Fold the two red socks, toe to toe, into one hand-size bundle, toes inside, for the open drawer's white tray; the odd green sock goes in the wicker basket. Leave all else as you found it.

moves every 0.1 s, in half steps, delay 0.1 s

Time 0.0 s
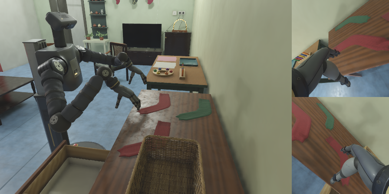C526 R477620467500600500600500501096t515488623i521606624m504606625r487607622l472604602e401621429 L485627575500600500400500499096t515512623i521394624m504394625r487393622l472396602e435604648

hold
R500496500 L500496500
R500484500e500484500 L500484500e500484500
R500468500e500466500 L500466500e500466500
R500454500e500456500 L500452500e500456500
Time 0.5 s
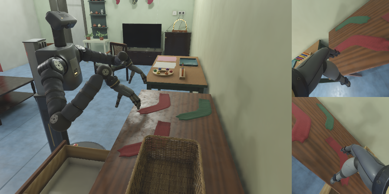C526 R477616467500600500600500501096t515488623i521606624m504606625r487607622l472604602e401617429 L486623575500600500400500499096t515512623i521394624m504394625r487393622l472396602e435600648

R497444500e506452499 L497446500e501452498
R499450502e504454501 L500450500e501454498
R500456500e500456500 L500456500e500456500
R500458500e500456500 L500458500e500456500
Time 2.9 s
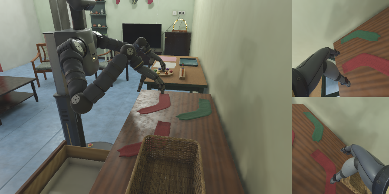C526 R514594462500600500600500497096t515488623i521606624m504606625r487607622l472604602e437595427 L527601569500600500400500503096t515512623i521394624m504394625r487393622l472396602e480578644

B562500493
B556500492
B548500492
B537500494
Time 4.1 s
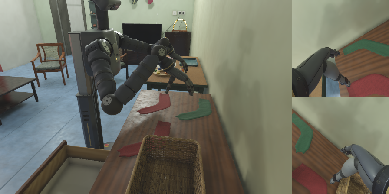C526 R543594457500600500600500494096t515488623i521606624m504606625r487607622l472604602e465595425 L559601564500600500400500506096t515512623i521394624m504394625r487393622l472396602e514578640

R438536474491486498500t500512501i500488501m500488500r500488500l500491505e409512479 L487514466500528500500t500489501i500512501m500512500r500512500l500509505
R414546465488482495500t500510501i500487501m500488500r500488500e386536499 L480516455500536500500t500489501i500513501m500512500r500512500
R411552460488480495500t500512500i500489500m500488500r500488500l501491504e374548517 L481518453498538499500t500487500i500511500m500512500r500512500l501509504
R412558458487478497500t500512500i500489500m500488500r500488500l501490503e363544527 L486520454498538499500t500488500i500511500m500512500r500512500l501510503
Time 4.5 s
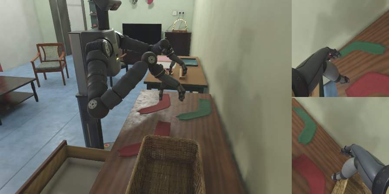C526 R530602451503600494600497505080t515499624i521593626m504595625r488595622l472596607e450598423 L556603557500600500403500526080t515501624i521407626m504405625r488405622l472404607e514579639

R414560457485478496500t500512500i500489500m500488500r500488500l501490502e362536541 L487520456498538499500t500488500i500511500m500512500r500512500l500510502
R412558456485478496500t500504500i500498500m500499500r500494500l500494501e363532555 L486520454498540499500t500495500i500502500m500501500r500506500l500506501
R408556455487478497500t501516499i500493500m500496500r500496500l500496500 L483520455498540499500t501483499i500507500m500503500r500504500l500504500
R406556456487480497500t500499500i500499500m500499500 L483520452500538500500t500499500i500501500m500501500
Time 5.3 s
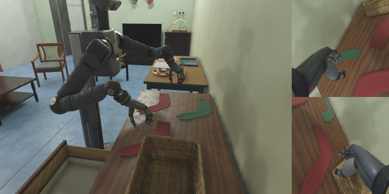C526 R491629433514597478594494535049t515516624i521579625m504580625r488581622l473583609e390607453 L550613536500600498436501577048t515484624i521421625m504420625r488419622l473417609e515583632

R428580471 L486518454498538499500
R441572474 L484520453500538500500
R454558477499500502500 L484520453500538500500
R473532488 L486520454498538499500
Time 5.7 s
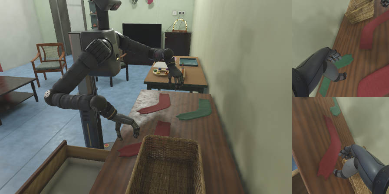C526 R477644427514596478593494535052t514513624i521581625m504580625r488581622l473583609e381604465 L546617526500600498460502592052t515486624i521420625m504419625r488419622l473417609e517584625

L486518454497538500500
R500500500 L486518454497538500500
L486520454498538499500
L486522454500538500500
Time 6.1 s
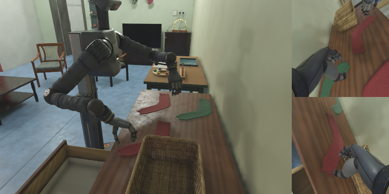C526 R476645427514596477593495535052t514513624i521581625m504580625r488581622l473583609e380604466 L544621517500600497484503599052t515486624i521420625m504419625r488419622l473417609e519585619

R500500500 L484522453500540500500
L485522456498540499500
L485526456498536499500
L482536446498526499500
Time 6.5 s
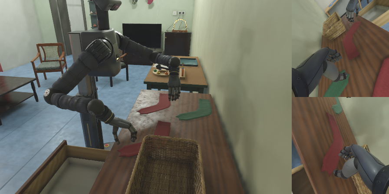C526 R476645427514596477593495535052t514513624i521581625m504580625r488581622l473583609e380604466 L540626506499600497516503599052t515486624i521420625m504419625r488419622l473417609e520587605

L478548432500516500500
L473560423500508500500e489512426
L473566420e492498428
L477560431e496488437
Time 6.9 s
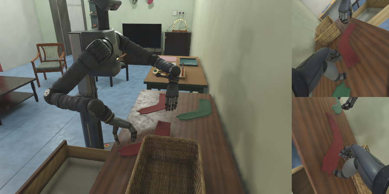C526 R476645427514596477593495535052t514513624i521581625m504580625r488581622l473583609e380604466 L535639491498600497524503597052t515486624i521420625m504419625r488419622l473417609e518589589

L484548448e494492448
L492528472
hold
hold
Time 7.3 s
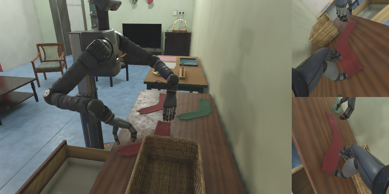C526 R476645427514596477593495535052t514513624i521581625m504580625r488581622l473583609e380604466 L532645483499600497523503597052t515486624i521420625m504419625r488419622l473417609e517588582

hold
R501514496510498503500 L497524500
R499530492519498508500 L494550501
R500540487524500509500 L492556501
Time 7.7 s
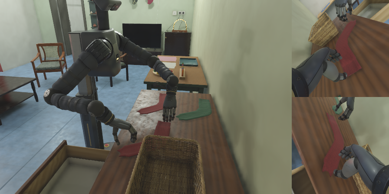C526 R476648426511598484593495536052t514513624i521581625m504580625r488581622l473583609e382604462 L532650484499600497523503597052t515486624i521420625m504419625r488419622l473417609e515590581

R499542486525500510500e527510471 L494544501
R499536492520498507500e524510478 L496534502
R501528496510498503500 L500528503
R500524500504500501500 L499516502
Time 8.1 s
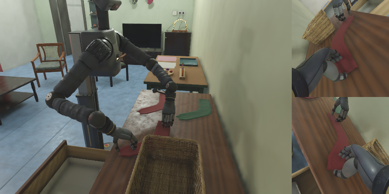C526 R476656425507600498593495536052t514513624i521581625m504580625r488581622l473583609e386605458 L531658484499600497523503597052t515486624i521420625m504419625r488419622l473417609e513593580

R500520500
R500514500
hold
hold
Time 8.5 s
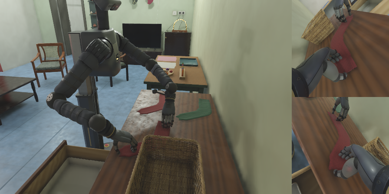C526 R476658425506600498593495535053t515513624i521581625m504580625r488581622l473583609e387606458 L531658484499600497523503597052t514487624i521420625m504420625r488419622l473417609e512594580

R503506500500500500500t500505500i500495500m500495500r500495500l500496500 L501506498t501495500i500505500m500505500r500505500l500505500
R504506501 L501506496
R507506501i500495500m500495500r500495500l500496500 L499506494i500505500m500505500r500505500l500505500
R509506502i500495500m500495500r500495500l500496500 L498506493t500495500i500505500m500505500r500505500l500505500
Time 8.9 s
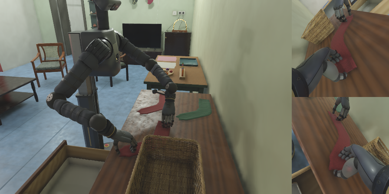C526 R476658425505600498593496535048t514513624i521576625m504575625r488576622l473579609e387607457 L531658483499600497523503597046t515485624i521424625m504424625r488424622l473422609e512594579

R509506502i500495500m500495500r500495500l500496500 L499506494i500505500m500505500r500505500l500505500
R509506502t501501500i500495500m500495500r500495500l500496500 L499506494t500495500i500505500m500505500r500505500l500505500
R509506502i500494500m500495500r500495500l500495500 L499506494i500505500m500505500r500505500l500505500
R509506502i500494500m500495500r500495500l500495500 L499506492t500495500i500506500m500505500r500505500l500505500
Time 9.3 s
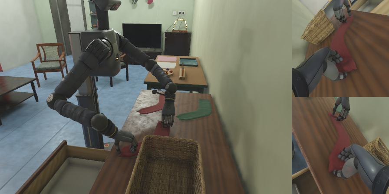C526 R478658425505600498593496535044t514511624i521570626m504569625r488570622l473574609e388607457 L531658482499600497523503597038t515483624i521430626m504430625r488430622l473428609e512594578

R509506502i500494500m500495500r500495500l500495500 L499506492t500495500i500506500m500505500r500505500l500505500
R509506502i500494500m500495500r500495500l500495500 L499506494t500494500i500506500m500505500r500505500l500505500
R509506502i500494500m500495500r500495500l500495500 L499506494t501494500i500506500m500505500r500505500l500505500
R509506502i500494500m500494500r500495500l500495500 L499506494t501494500i500506500m500505500r500505500l500505500
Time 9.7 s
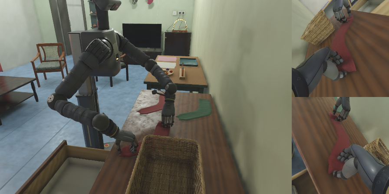C526 R479658426505600498593496535039t515509624i521563626m504563626r488564622l472567609e389607457 L530658480499600497523503597028t515479625i521437626m504436625r488436622l472435609e511594576

Ri500493499m500494499r500495500l500495500 L499506494t500494500i500506500m500505500r500505500l500505500
R506506502i500493499m500494499r500495500l500495500 L499506494t500493500i500507500m500505500r500505500l500505500
R506506502t500503500i500494500m500495500r500494500l500495500 L499506494t500493500i500507500m500505500r500505500l500505500
R509506502i500495500m500496500r500494500l500494500 L499506494t500493500i500507499m500505500r500505500l500505500
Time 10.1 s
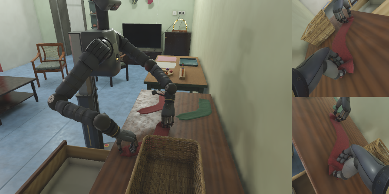C526 R480658426506600498593495535032t515509624i521555625m504556625r488557622l472561609e389608456 L530658479499600496523504597014t515472625i521444626m504442625r488443622l472441609e511594575

R509506502i500495500m500496500r500494500l500494500 L501506496t500494500i500508499m500505500r500505500l500505500
R509506502i500495499m500495500r500494500l500494500 L501506496t500494500i500507499m500505500r500506500l500505500
R509506502i500495499m500496500r500494500l501494500 L501506496t500493500i500506499m500505500r500506500l500506500
R509506502m500495500l501494500 L499508494t500491499m500505500r500506500l501505500
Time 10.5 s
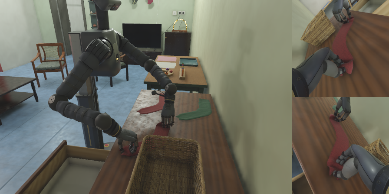C526 R481658427506600498593495535026t514509624i521550625m504551625r488551622l472554609e390608456 L530658478499600496523504597005t515469625i521450625m504447626r488449622l472447609e511594574

R509504502t501512500i499500500m500500499 L499508494t500490499m500506500
Rt501519499i499498499m500499499 L499508492t500492498m500501499
R507504501t502523498i499495498m500497499 L499508492t501486496i500504498m500502498
R509502502t502520497i500493497m500495499 L498506493t501481494i499507497m500503498
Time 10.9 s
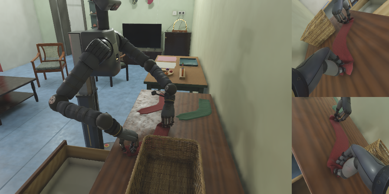C526 R482658427505600498593496536013t515520624i520547624m504549624r488548622l473549609e391609456 L529658477499600497523503597001t515468626i521452625m504451625r488453622l473451609e510593572

R506486505t501514497i500493497m500495499 L500490500t502477493i499508497m500505498
R504466508t500510498i500495498 L501470506
R503448513t500510498 L504448511e525476526
R503440515t500510498 L501438514e528470529
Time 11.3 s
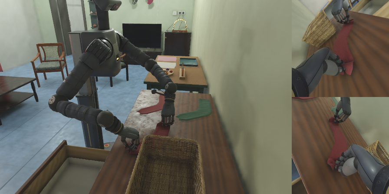C526 R484654428506600498593495535000t516530623i521545624m504544624r488547622l473549609e390608455 L529654477499600497523503597000t515465626i522451625m503452625r488453622l473451609e511592573

R501438514t500511497 L502438517
R501446514 L501446514
R501468508 L502468507
Rt501511497 L502490504
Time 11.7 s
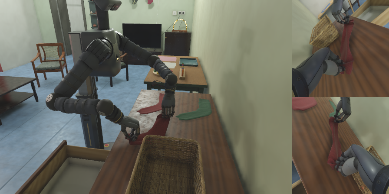C526 R484642432506600498593495535000t516531623i521545624m504545624r488547622l473549609e389605453 L530642480499600497523503597000t515464625i522451625m503452625r488453622l473451609e517586580

R501500498
L500500500
hold
hold
hold
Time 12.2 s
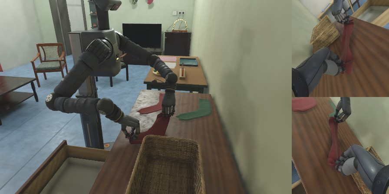C526 R484642431506600499593495535000t516531623i521545624m504545624r488547622l473549609e389605452 L530642480499600497523503597000t515464625i522451625m503452625r488453622l473451609e517586580

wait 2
R506478524 L504478524
R517454542 L510456550
R531442538 L518444572
R544446529 L518446582e523474582
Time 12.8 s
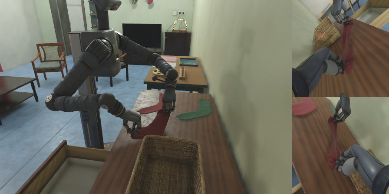C526 R487636437506600498593495535000t516531623i521545624m504545624r488547622l473549609e389605452 L531636486499600497523503597000t515464625i522451625m503452625r488453622l473451609e519585585

R555462530500498500500 L520460592500498500500e517478592
R562478541502496501500 L520478598502496501500
R565490559500494500500 L521492603502494501500
R565498578500494500500e567522475 L522500604502494501500
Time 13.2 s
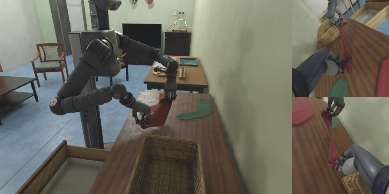C526 R501628446505600499592495538000t516531623i521545624m504545624r488547622l473549609e402606440 L536628509500600497520503598000t515464625i522451625m503452625r488453622l473451609e522581610

R562502591500494500500 L522504602500496500500
R560502594 L520504595500496500500
R551502595501496498500 L518504588502496501500
R546502598501494498500e578534510 L516502584502496501500e479492569
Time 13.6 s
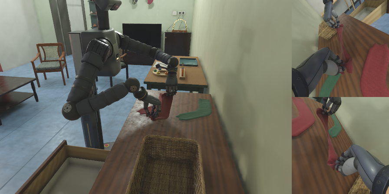C526 R512629463505600499591496541000t516531623i521545624m504545624r488547622l473549609e414610438 L540629527500600496517503598000t515464625i522451625m503452625r488453622l473451609e519581624

R542502603e580540525 L516502581500496500500e478490565
R538502604501496498500e581542536 L516502581500496500500e476492560
R533502608501496498500e578542547 L516504581502496501500e473494558
R530502608500494500500e576540555 L518504582502494501500e471494554
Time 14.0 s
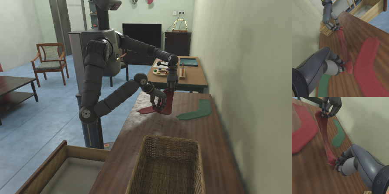C526 R522630488506600499590495544000t516531623i521545624m504545624r488547622l473549609e436620444 L544629547500600497514503599000t515464625i522451625m503452625r488453622l473451609e512579641

R524502609 L519502581e469490553
R519502609501496498500 L518502582500496500500
R511502608501494498500 L518502585500496500500
R501504605500494500500 L517504589500494500500
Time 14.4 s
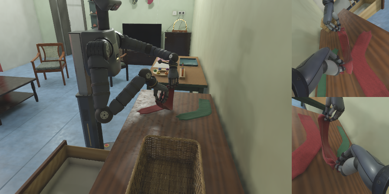C526 R526630508506600499588495547000t516531623i521545624m504545624r488547622l473549609e447625455 L547630562500600497511503599000t515464625i522451625m503452625r488453622l473451609e507578649

R484512585500496500500 L514514580
R467522558 L511522561500496500500
R455532525503498500500 L505532535
R449540502 L500540516
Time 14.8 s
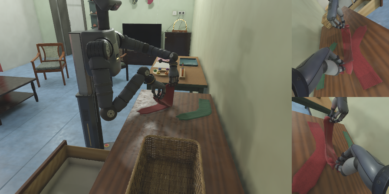C526 R522633525506600499587495549000t516531623i521545624m504545624r488547622l473549609e450629466 L550633578500600496508504600000t515464625i522451625m503452625r488453622l473451609e500577658

R450548492 L494548508
R454554493 L489552507
R463550501 L487550510e492512501
R472546508 L484546513e491508505
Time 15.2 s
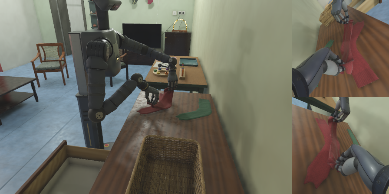C526 R510645524506600500587495549000t516531623i521545624m504545624r488547622l473549609e432628461 L548645580500600497508503600000t515464625i522451625m503452625r488453622l473451609e497582658

R477542512 L481542513
R479542513 L479540513
R477540515 L476538514
R477536512 L477536512
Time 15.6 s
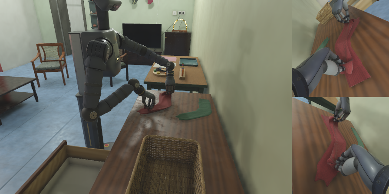C526 R506654527506600500587495549000t516531623i521545624m504545624r488547622l473549609e425627462 L544654583500600497507503600000t515464625i522451625m503452625r488453622l473451609e494584660

R485520508 L485522508
R496508502
hold
L501500498
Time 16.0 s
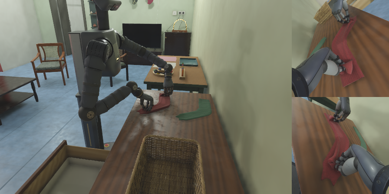C526 R504657528506600500587495549000t516531623i521545624m504545624r488547622l473549609e423627462 L542656584500600497508503600000t515464625i522451625m503452625r488453622l473451609e493585661

hold
L500500500t501481493m501503498r500499500l499500500
R500498500t500503499i500505501m500509502r499509501l497508502 L500498500t501491496i499500499m500494500r499492501l497493501
R500496500t499488501i501525504m500522503r499524502l496524503 L500496500t500509499i500483502m500482502r499478501l497480502
R498496499t499478501i501539503m500541503r498532500l498532501 L500496503t500522500i500474501m500472501r499468501l499472501
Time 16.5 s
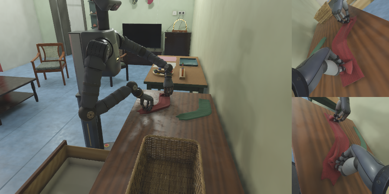C526 R504657528506600500587495549002t516532623i522548625m504549625r487552623l471554611e423627462 L542656584500600497508503600000t515463624i522449626m504449625r487449622l471447610e493585661

R495496496t499478501i500534500m500531500r500529499l502528498 L498498506t500525500i499474500m501479500r500478500l502477499
R489498494499500502500t500487500i499518498m500516498r501516498l503516497 L497500510t500516500i499483499m501487499r501491498l502487498
R486500491500500503500m500505498r502507499l503508498 L496502515m500493500r501495498l502493498
R485502490i499501499 L496502517m500495500
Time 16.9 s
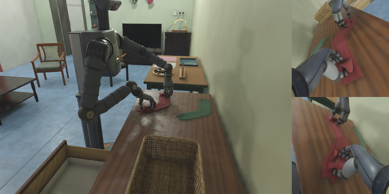C526 R502656527505600500587496549060t515509624i522585626m504583626r487585622l472586610e421626461 L542656586500600497508503600049t515486624i521421626m504423625r487423622l472420610e491584662

R485502490502500501500 L496502517
R485502490502500501500 L494500516
R485502490502500504500 L494502516
R486504491 L496504515
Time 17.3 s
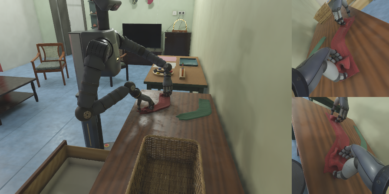C526 R499656524504600501587496549062t515508624i521585625m504585625r488586622l473588609e419624458 L541656589500600497507503600053t515487625i521420626m504419625r487419621l472417609e489584664

R488506493 L496508515
R491510495 L497512510
R497514497 L499514504
L500510500
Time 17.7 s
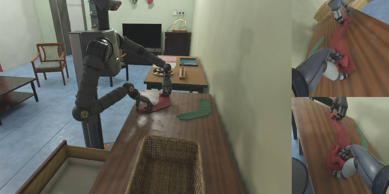C526 R497658523503600501587497549062t515508624i521585625m504586625r488586622l473588609e416623456 L540658592500600496507504600053t515487625i521419626m504419625r487419621l472417609e488584664

R500506500 Li500501499
Lt500499500
hold
Rt500505500i500495500m500496500r500496500l500497500 Lt500495500i500504500m500504500r500504500l500505500
R503504500t500506500m500495500r500495500 L500508500i500505500m500505500r500505500l500506500
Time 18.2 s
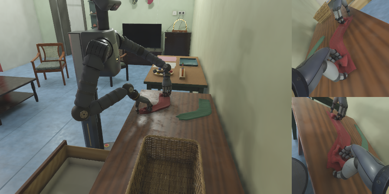C526 R497658523504600501587496549062t515508624i521586625m504586625r488586622l473588609e416623456 L540658592500600496508504600053t515487624i521419625m504419625r487419621l472417609e488584664

R504504501i500494500l500497500 L500508497t500495500r500505500l500506500
R506506502t500505500i500495500m500495500r500495500l500497500 L499508494t500496500i500505500m500505500r500505500l500506500
R506506502t500504500i500495500m500495500r500495500l500497500 L499508494t500496500m500505500r500505500l500506500
R506504502t500504500i500495500m500495500r500495500l500497500 L499508494t500496500i500504500m500504500r500505500l500506500
